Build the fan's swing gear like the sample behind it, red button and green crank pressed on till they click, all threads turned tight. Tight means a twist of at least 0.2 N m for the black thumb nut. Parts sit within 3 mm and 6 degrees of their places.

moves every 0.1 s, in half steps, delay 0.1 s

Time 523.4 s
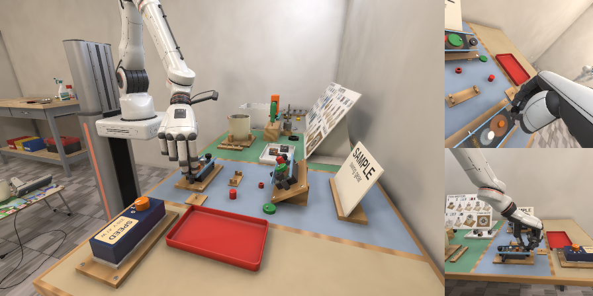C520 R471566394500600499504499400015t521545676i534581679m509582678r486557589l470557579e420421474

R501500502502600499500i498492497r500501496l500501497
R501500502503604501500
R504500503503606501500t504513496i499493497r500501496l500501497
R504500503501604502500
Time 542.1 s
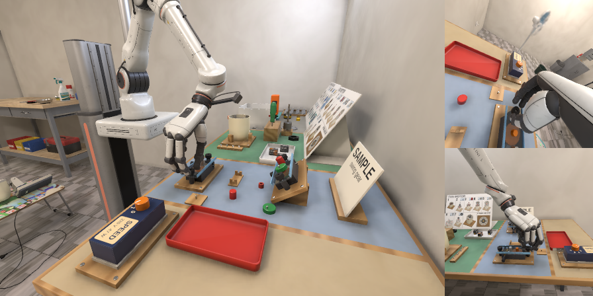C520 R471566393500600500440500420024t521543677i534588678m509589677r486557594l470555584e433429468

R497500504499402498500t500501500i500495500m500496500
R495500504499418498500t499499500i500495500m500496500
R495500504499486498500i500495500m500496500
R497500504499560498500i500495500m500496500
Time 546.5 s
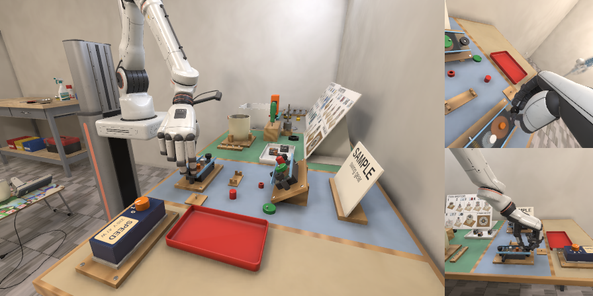C520 R471566393501600499491499400017t522543677i534582678m509582678r486557594l470556585e421422473

R504500503500602500500t501508499i499498499m500498499r500500498l501500498
R502502504501604502500t501513497i499496498m500495497r500500496l501500496
R501502502503606501500t502516496i498494498m500492496r500500496
R500502500502604499500t502514496i499494498r500500496l501501496
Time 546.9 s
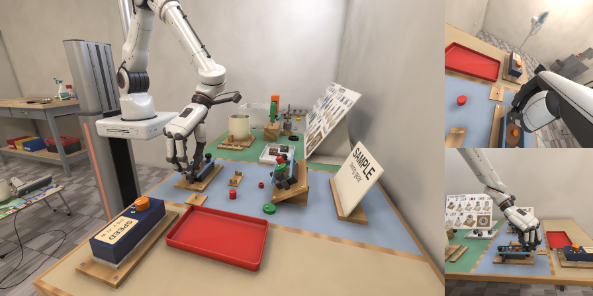C520 R471566393501600498425499434014t521547676i534581678m509583679r486557591l470556582e433429469

R500502500502604499500t502514496i498492497m499489495r500500496l501501496
R502502499502604499500r500500496
R501502497502604499500r500501496l500501497
R501502497502604499500r500501496l500501497
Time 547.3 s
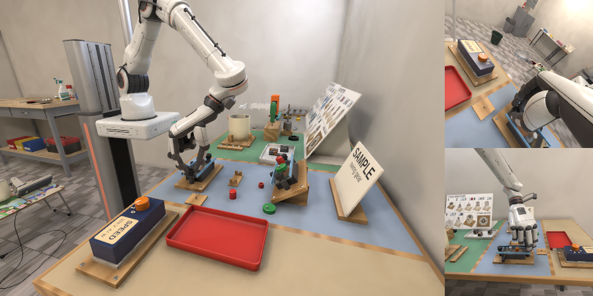C520 R471566393500600498400500507012t521548676i533581678m508583678r486557586l470557578e442441457

R501500497501604497500
R501500497501604497500t501512497r499501496l500501497
R501502497501604497500
R499502498500604496500
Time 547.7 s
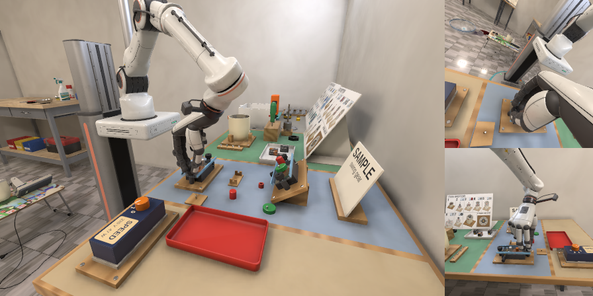C520 R471566393499600499434500575012t522548676i533581678m508583678r486558582l470558574e442451445

R498500496500604496500r500502498l500501498
R498500496500578496500
R500500496500536496500
hold
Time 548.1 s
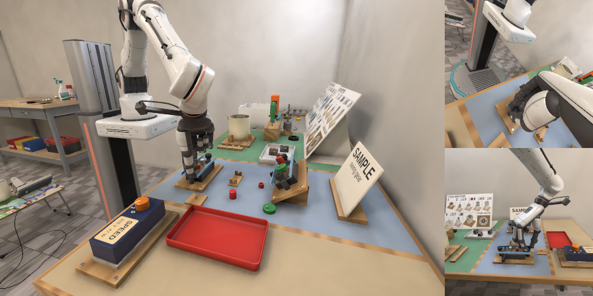C520 R470566393499600500491500600012t522548676i533581678m508582678r486560580l469559572e434451438

hold
Rt499508498i499494498m500493497r500501500
Rt500502499i500498499m500498499
Rt500499500i500501500m500501500r500499500
Rt500498500m500501500r500499500
R499500498t500498500i499501500m500501500
Rt500497500i499501499m500502499
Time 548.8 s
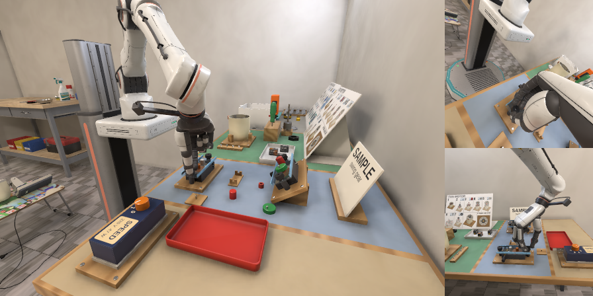C520 R471566393500600500492500600016t522547676i534584678m508585679r486560580l469559572e433451438

Rt500494500i499507499m500507499r500499502l500499502
Rt499496500i500508499m500508499r500499506l500498505
Ri500508500m500506500r500499505l501497508
Ri500503500m500501500r499499509l500499506
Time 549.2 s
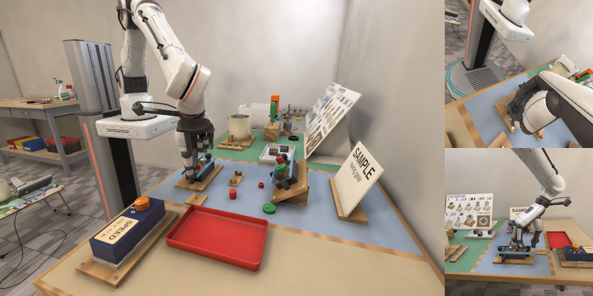C520 R471566393500600499492501600028t522542676i533591677m508592678r486558584l469558575e433451438

R498498501500490500500i500500501l500500503
R498496501500454500500i500499501r500499506l501500502
R499496503498418501500r500500503l501500502
R500498504498402501500r500500503l501500502
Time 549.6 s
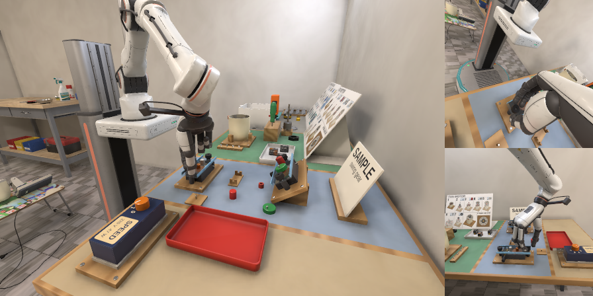C520 R471566393501600499470501595028t522542676i533590678m508592678r486557591l469557581e435452438

R499498503499398503500l500500502
R499498503499398503500l500500502
R501498502499398503500i501502500l500499502
R499498503499398503500i501500500l501499501
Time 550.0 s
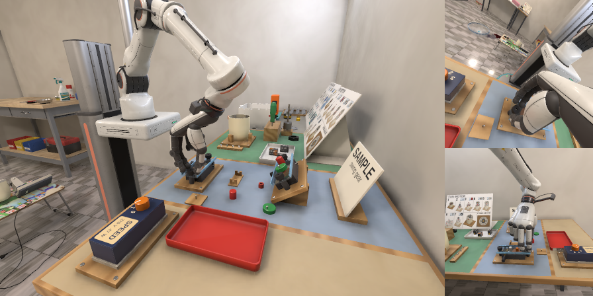C520 R471566393502600500412502548028t521542676i533591678m508592678r486557594l469557583e442449446

R500498504497400504500l501499501
R500498504496400502500
R500498504498398501500
R498498505499398503500t500500501i499500500
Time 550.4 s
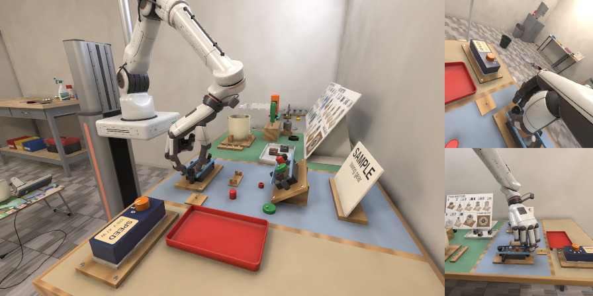C520 R471566393501600500403501475028t522542676i534591678m508592678r486557594l470555584e441439459

R497498504498400501500
R497498504498400501500
R495498504498398501500
R497504504497398499500
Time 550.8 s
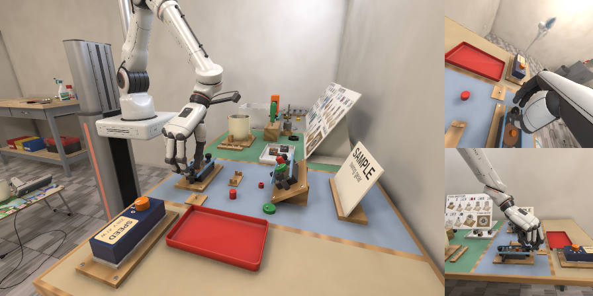C520 R471566393500600500447500415028t522542677i533591678m508592678r486557594l470555584e432428469

R498508505499410498500t500505500i500496500m501497500
R497508508501446497500t500502500i500495500m501496500
R496502506499482498500i500495500m500495500
Ri500494500m500495500
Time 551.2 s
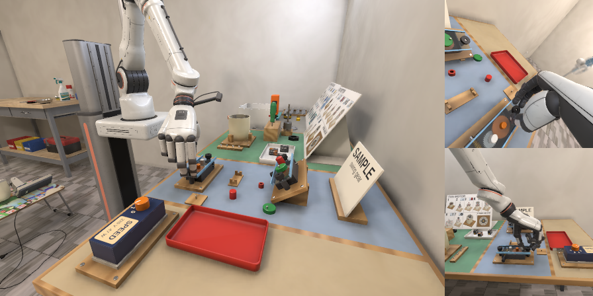C520 R471567394500600500497500400022t522544677i533587678m509589678r486557594l470555584e422422473

Ri500495500m500495500
Ri500499499m500495500
Ri500500499m500495500
Rt500508498i499495499m500498499r500500499
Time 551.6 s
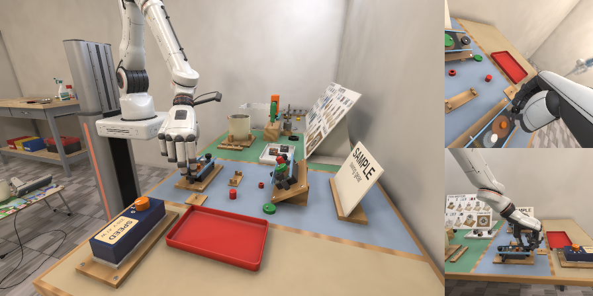C520 R471567394500600499497499400019t522544677i534585678m509584678r486557594l470555584e422422473

Rt502526492i498486496m499490495r500500496l500501497
Rt504542483i496478492m498482490l501501496
R498498501500504500500t505544480i496476490m498480489r500500496
R499498498500518500500t504536485i496480492m499484491r500500496l501501496
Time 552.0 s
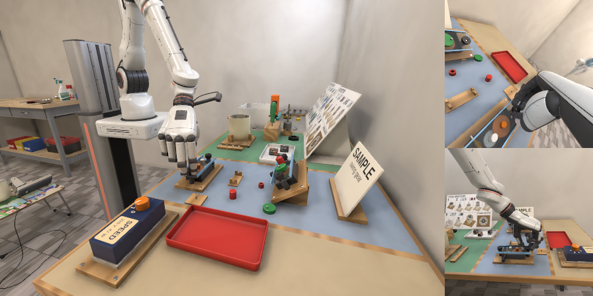C520 R471567394500600499497499400012t522549676i534582678m508582677r486557590l470556581e422422473

R499498498500530500500m500484492r500500496
R497498499500536500500t504540482i495479491m501482491r500501496l501501497
R497498499500538500500t505545479i495476490m500480490r500501496l500501497
R497498499500538500500t505547477i495475489m499479489r500501496l500501497
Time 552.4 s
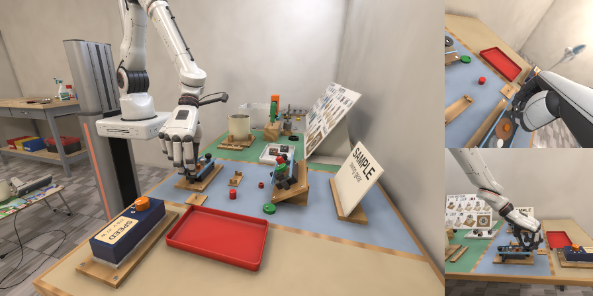C520 R471567394501600499475499403011t522549676i534582678m509582677r486558586l470557577e425423473

R497498499500538500500r500501496l500501497
R496498500500538500500r500501496l500501497
R496496500501538502500
R494498501503538501500i495474488r499502498
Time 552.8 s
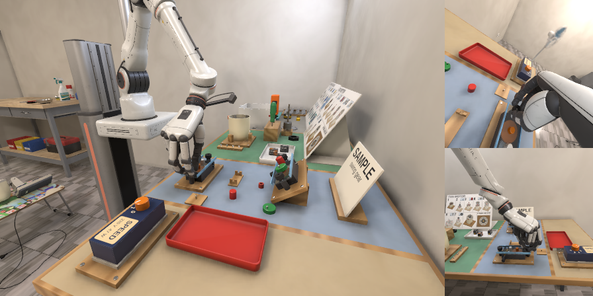C520 R471567394501600499450499414009t523550676i533582678m505580676r486559581l469559573e430426471

R494498501502538499500
R494496501500538500500t503545477r499502499
R495496503501538502500
R494498505501538502500
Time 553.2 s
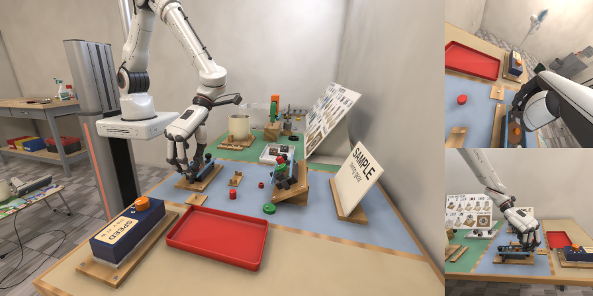C520 R471567394501600499428500431009t521550676i533581678m505580676r486560580l469559573e434429468

R494498505502538499500
R492496506502540499500
R493498508503538501500
R493498508503524501500
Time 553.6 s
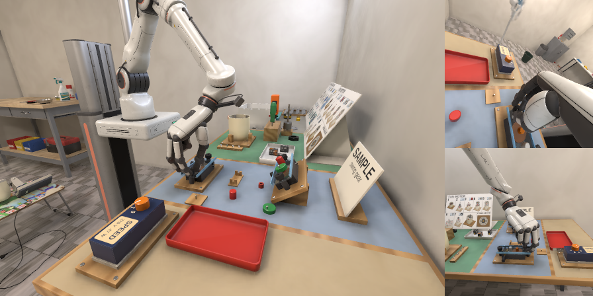C520 R472567393501600498412500452010t519550675i533580677m505582677r486561580l469559573e438433465

hold
R494496510
hold
Rt505533487i497482493m502485493
Rt501510497i499495498m501495498
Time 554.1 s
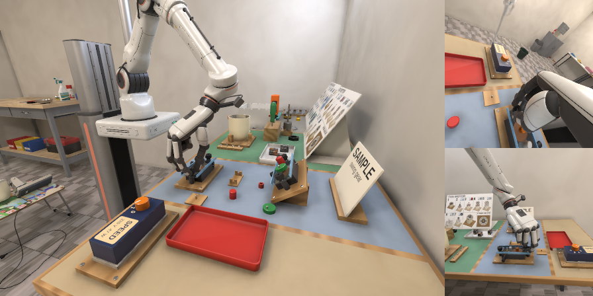C520 R472567393501600499410500457010t519550675i533580677m505582677r486561580l469559573e439434463

Rt500499500i500501500m499500500
Rt498499500m499502500
Rt499498499i499501499m499502500
Rt499498499i499502499m499503500
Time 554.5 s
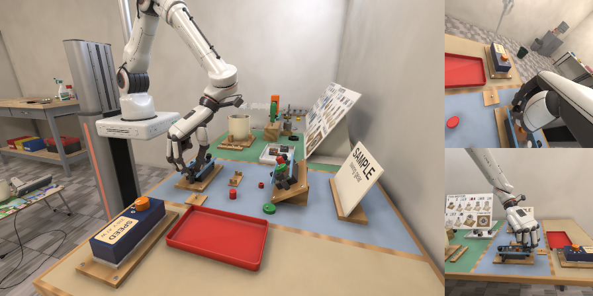C520 R472567394502600499409501457013t519547676i534583678m506582676r486561580l469559573e439434463

Rt500494500i499507500m499508501r500499502l500499502
Rt501493501i500508500m501511501r500499505l501497504
Rt503492502i500508501m501513503r500498505l501497508
Ri500503501m502515504r500498509l500499505
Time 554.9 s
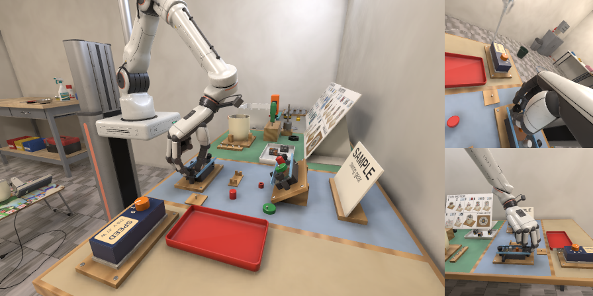C520 R472568394502600499409502458019t519546674i533590677m507584675r486559583l469557575e439434463

R493494504502492504500t504491503m502516504l500499503
R495490498500456504500t504490503i500498500m502518504r500501505l501500502
R496486495500420504500t504489503m502519505r500500503l501500502
R496488495499404503500t504491502m502519505r500500503l501500502
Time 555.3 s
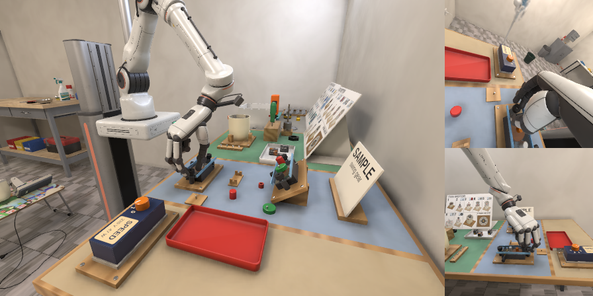C520 R472567394502600500421501439029t521541677i533591678m509591676r486558591l469556581e437432465

R496496500499400503500t501500500m500500501l500500502
R496502502498402501500t498505499m499490499r500499502l500500502
R497506504497412499500t498509499i500497500m499493498l501499502
R496504506499446498500t498508499i500495500m499492498
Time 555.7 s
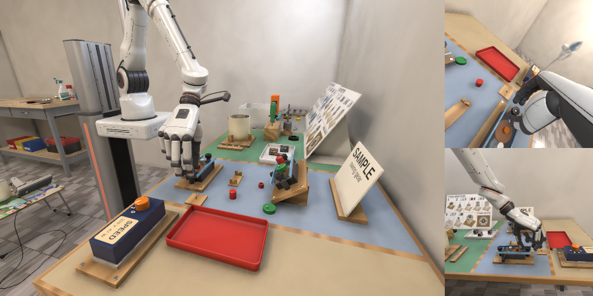C520 R471566393500600500482500402033t522539677i533591678m510596679r486557594l469556583e425424472

R499500507m499493499
Rt500504500i500495500m500495500l500500501
Rt500504500i500495500m500495500
R500500500500500500500t500504500i501495500m500495500
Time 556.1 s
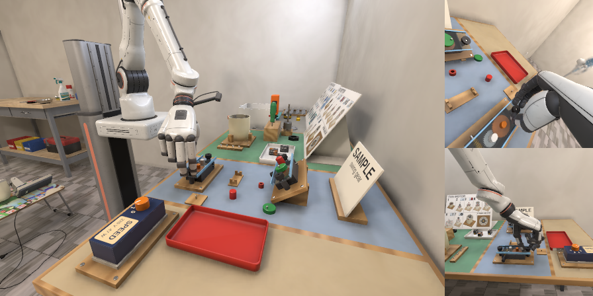C520 R471567394500600499497499400020t521546677i533585678m509589678r486557594l470555584e421422473

Rt500499500i501500500
Rm500495500
Rt500502499i500498499m500499500
Rt502523493i498488496m500492496r500501497l501501498
Rt504541484i496480493m499483492r500500496l501501496
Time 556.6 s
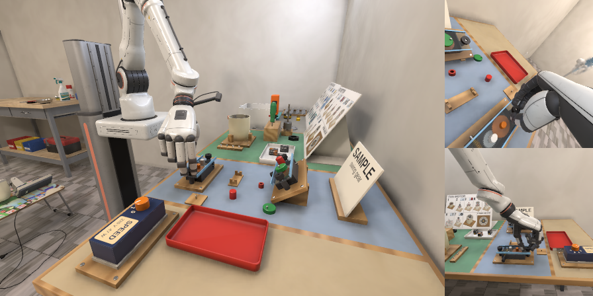C520 R471567394500600499497499400017t522546677i534583678m509585678r486557594l469555585e422422473

Rt506552475i495474489m498477488r500500496
R500498500500502500500i495474489r500500496l501501496
R499498498500516500500i495473488r500500496l501501496
R499498498500530500500m501483491r500500496
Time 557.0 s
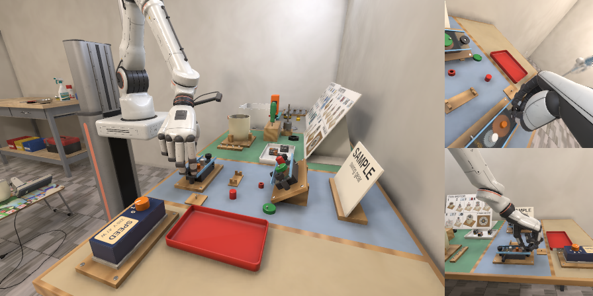C520 R471567394500600500494500400010t522550676i535582678m506579676r486557589l470557580e422422473

R499498498500536500500r500501496l500501497
R501498497500536500500r500501496l500501497
R499498498500536500500
R499498498500538500500i492476489m500481490r499501496l500501497
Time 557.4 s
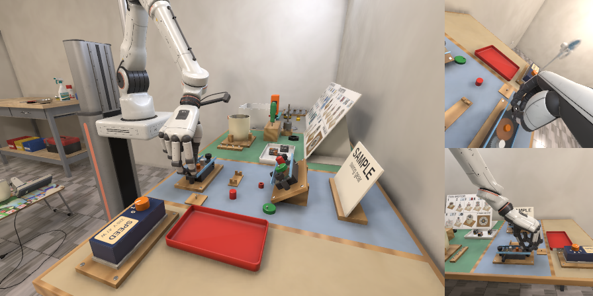C520 R471567394501600499468500405009t519550676i537580677m507581676r486558584l470558576e426424472

R497498499500538500500
R497498499500538500500
R497498499500536500500t511548476i492475489r500502498l500501498
R496498500500536500500
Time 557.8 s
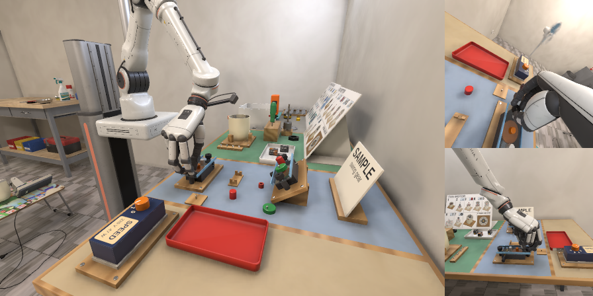C520 R471567394501600499444499417009t518550676i536580677m508582676r486558581l469559573e431427470

R496498500502538499500
R495498503503540501500
R495498503503538501500t511548476i496471487r499501499
R495498504503538501500t511544479i497473488m500483491
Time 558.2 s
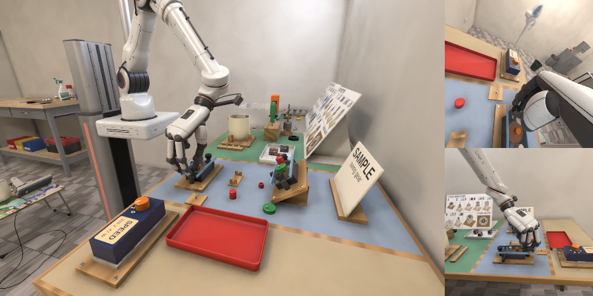C520 R471567394501600499423500436011t519550676i532583679m507582676r486560580l469560572e435430467

R494498505502538499500t512549476i497472487m500480490
R495498504500536500500i497470487r500501500
R495498504501522502500i493473487
Ri492475488
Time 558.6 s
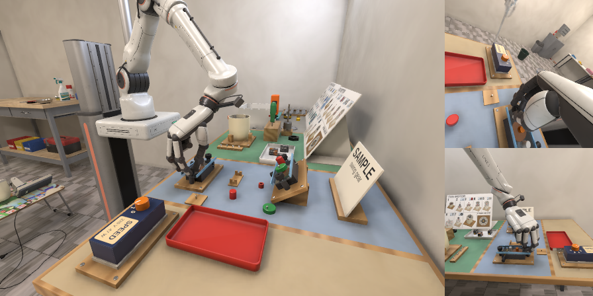C520 R471567394500600498410500457007t518551676i539576676m508582676r486561579l469560572e439434464

hold
hold
R496494502502500499500t510535485i493482492m500485493
R496490497502490499500t502511497i495496498m499496498
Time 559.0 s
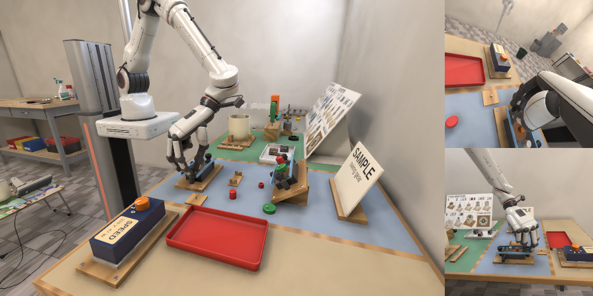C520 R471567394500600499410500457008t518551676i538578677m508582676r486561579l469560572e440435463

R496488497500456500500t499499500i497502500m499501500
R497486499501420502500t504504500i498500500m501502501r500496514l501496513
R497488499499398503500t504511498i498496499m502501501r500496512l501496511
R497494499498394501500t503518496i497492498m502496499r500499506l501498505
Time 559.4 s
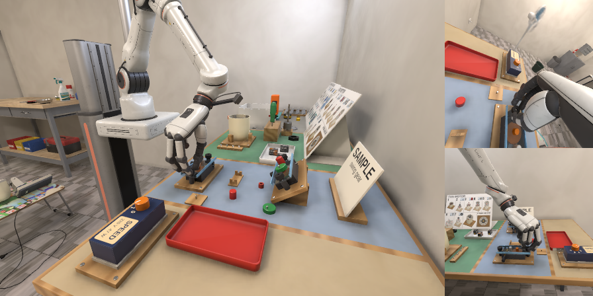C520 R471566394500600500435500424015t520547677i535582678m508584677r486558586l469557578e434429468

R496500502500396500500t501521494i498493498m500494498r500501496l501501497
R495502503500406500500t499521494r500500496
R496502502499468498500t496520494r500501496l501501497
R497504499499546498500t494518494r500501496l501501497
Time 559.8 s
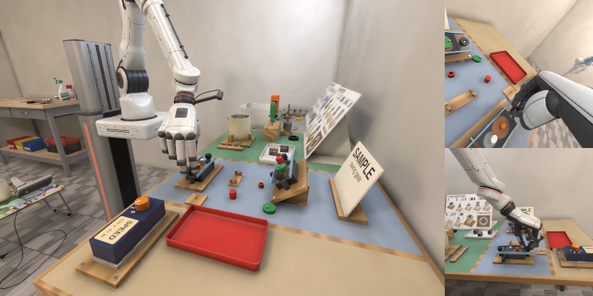C520 R471565394500600500498500400010t525550677i534580678m508582677r486558587l470557578e422422474

R499504498497590499500t493513496i499496499m501497499l500501497
R499504498500604500500t497509497i500499500m501499499r500501497
R497506499501606502500i500501501m500498499r500501500l500500501
R496506500503606501500r500500502l501499502
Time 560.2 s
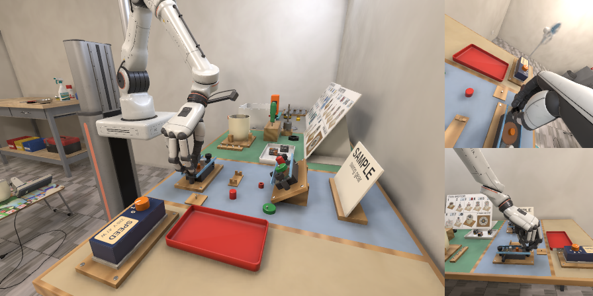C520 R472565394502600499438500421010t516550677i533577677m509584678r486559583l469558575e430426471

R497506499503606501500
R497508499503606501500t504506499m500496499r500499502l501499502
R497506499503606501500i500500499
R497506499503604501500t507505500i500499499m500498499r499500501
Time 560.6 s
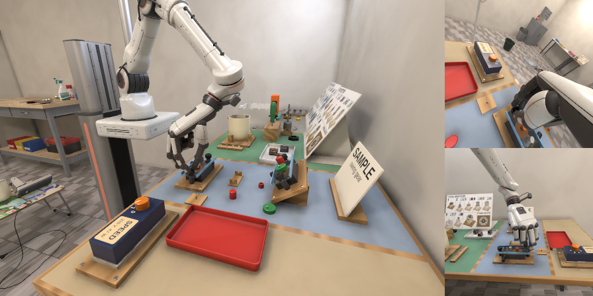C520 R471565393501600498401501489006t515554675i533578678m509584678r486559585l470557578e441437460

R498508501502604499500
R499510498502606499500t506503500m500497499
R496510497501606497500
R496510500503606496500t505501500i499499500m500495499r500500499l500501499
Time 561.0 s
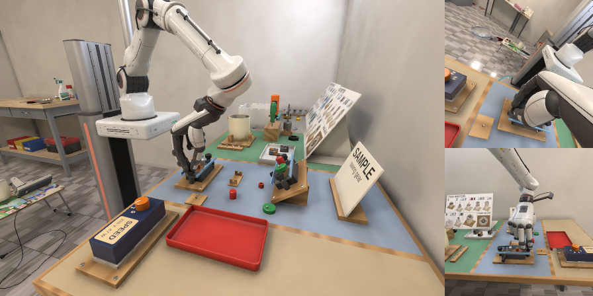C520 R471565393499600498422501562000t517561674i534577677m509586678r486558586l470557578e443449447

R496510502501604497500t504498501i500501501m500496499
R498510501501604497500
R498508501503574496500t503499501i500501500m499495498l501500500
R501508502502534495500t504500501i499499500m499494498
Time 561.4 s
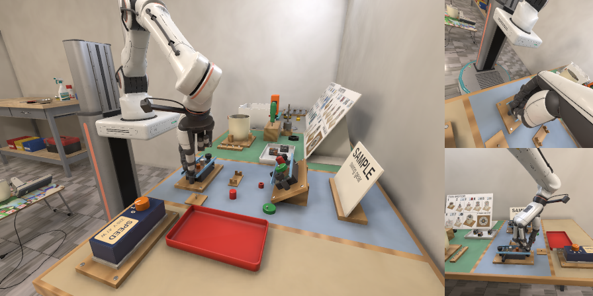C520 R470565393499600499485501599000t518561674i534577677m509586679r486559585l469558577e435451439

Rt504498501i499500500m499494498
hold
Rm500495498r500500501
Rt504496501i500502500m500497498r500500502l501499502
Rt504489502i500508501m500501499r500498504l501498503
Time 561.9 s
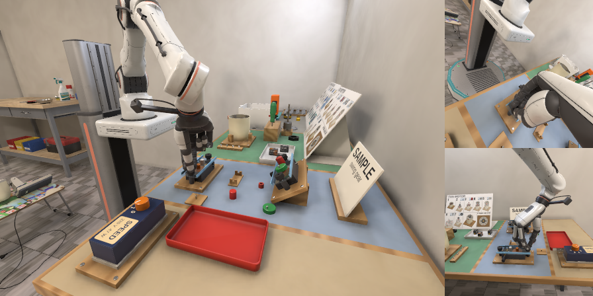C520 R470565393500600499492501600000t518561674i533576677m509586678r486559585l470557578e432450438

Rt504483502i501513501m500505499r500497505l501498504
Rt503481503i501514502m500505500r500498505l501498504
Rt501483503i500514502r500500503l500500503
Rt500494501i500515503r500501502l500500502
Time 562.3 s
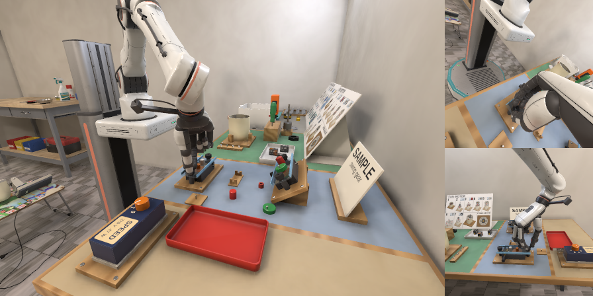C520 R470565392500600499492501600018t521546676i533581676m509590677r486556591l470555582e432450438

R499502503500500500500t500499500i500506500r500501502l500501502
R498498501500498500500i501500500
R497496504500470500500i500498500
R499494503500430500500t500501500i500498500
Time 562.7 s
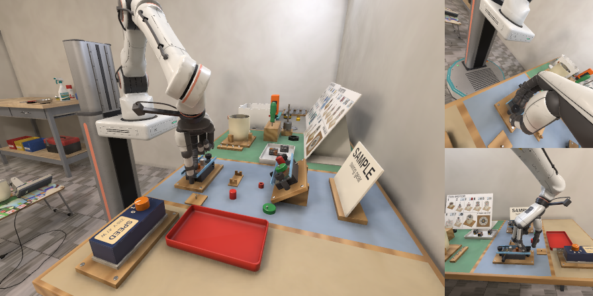C520 R471566393500600499492501600030t521541677i534594678m509591678r486557593l470555585e433451438

R501496502498406501500i500499500
R501498502499400503500
R499498503499398503500
R500498504499398503500
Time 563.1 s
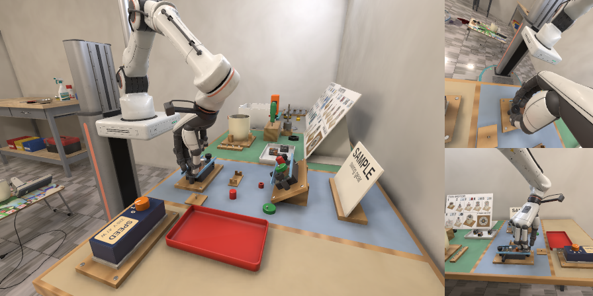C520 R471565393501600500435501576028t521542677i534591678m509591678r486557594l470556585e440451443

R502498504499398503500
R502498504499398503500
R500498504498398501500
R498498505498400501500
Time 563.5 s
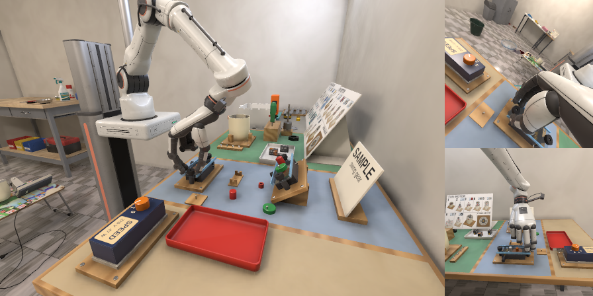C520 R471566393501600500401501510028t522541677i534591678m509591678r486557594l470556585e443443454

R497498504496398502500
R498498505496400502500
R498500505498400501500
R497498504498398501500
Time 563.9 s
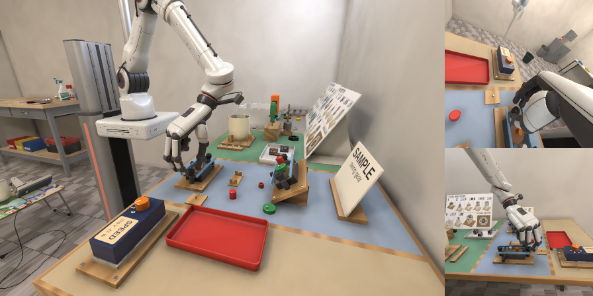C520 R471566393501600500420500439027t522542677i534591678m509591678r486557594l470556585e436431466

R496500502498398501500
R497506504498400501500t500501500m500499500
R496508506499430498500t500505500i500496500m500495500
R497504508501470497500t499500500
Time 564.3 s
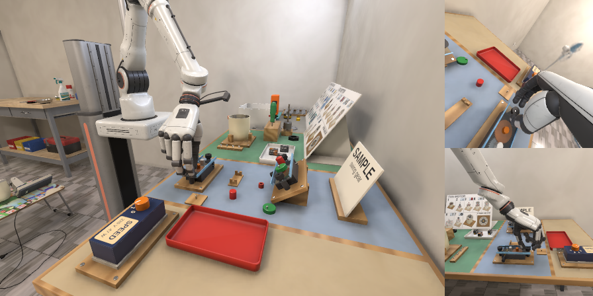C520 R471566393499600499484499401027t522542677i534591678m509591678r486557594l470556585e424423473

R500500504499494498500t500499500i500496500m500495500
Ri500495500m500495500
Rm500495500
Ri500496500m500500499
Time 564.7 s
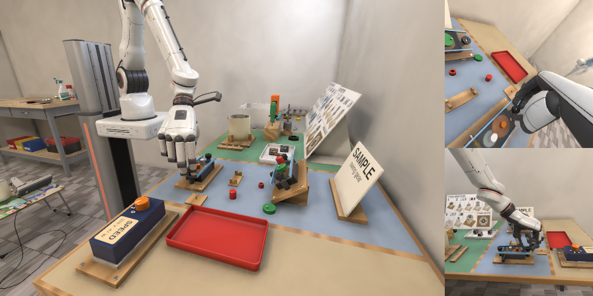C520 R471567394500600499497499400021t521543677i533586678m509585678r486557594l470556585e422422473

Rt500503500i500499500m500498499
Rt501516496i499493498m500492497r500500498l500500498
Rt503533488i497485494m499484493r500500496l501500496
Rt506547478i496477489m498476487r500500496
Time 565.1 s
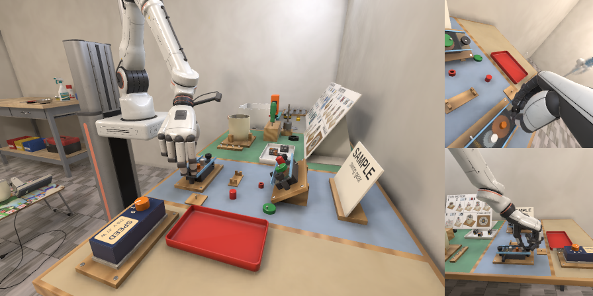C520 R471567394500600499497499400015t522547676i534583678m509583678r486557593l469556584e422422473

Rr500500496l501501496
Rt505543480i496477490m499478489r500500496l501501496
R499496498500510500500t505545478i495475490r500500496
R499496498500526500500r500501496l501501497
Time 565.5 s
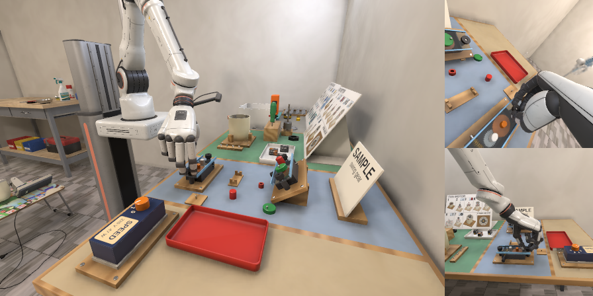C520 R471567394500600499496499400010t523549675i534582677m506579676r486557587l470557579e422422473

R499496498500534500500r500501496l500501497
R499498498500538500500r500501496l500501497
R497498499500538500500
R497498499500538500500m501479489r499501497l500501497
